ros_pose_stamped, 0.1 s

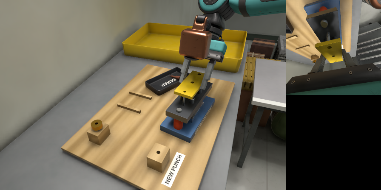R 675 70 148, 2 57 -82, -100 3 0, 52. Camera 511 548 480, 46 -65 -60, -84 -54 -6
pose: {position: {x: 0.6749, y: 0.0700, z: 0.1477}, orientation: {x: -0.666, y: 0.683, z: 0.209, w: 0.216}}
gripper: {position: 0.0519}

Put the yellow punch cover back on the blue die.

pose: {position: {x: 0.6749, y: 0.0699, z: 0.1415}, orientation: {x: -0.666, y: 0.683, z: 0.210, w: 0.216}}
gripper: {position: 0.0459}
